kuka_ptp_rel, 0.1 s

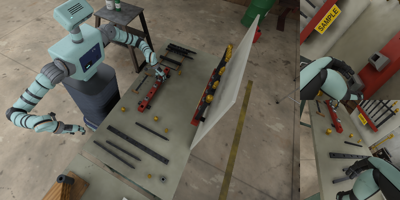R joints -22 61 43 127 121 -96 7, 302 -422 141, 0 0 -100, 82 57 0, 39, tips 12 13 105, 20 65 106, 6 65 105. L joints 32 50 -25 115 63 -98 75, 504 248 49, 0 0 -100, -100 -1 0, 39, tips 13 -13 105, 20 -65 106, 6 -65 105. Torso joints 263. Base. Camera 798 -531 1015, -23 49 -84, 88 48 4

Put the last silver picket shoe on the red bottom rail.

R: PTP_REL {A1 0.13, A2 0.00, A3 -0.10, A4 -0.85, A5 -1.17, A6 0.45, A7 0.70}
R: GRIP(45.5)
L: PTP_REL {A1 0.19, A2 1.33, A3 0.96, A4 1.22, A5 2.21, A6 -0.91, A7 0.11}
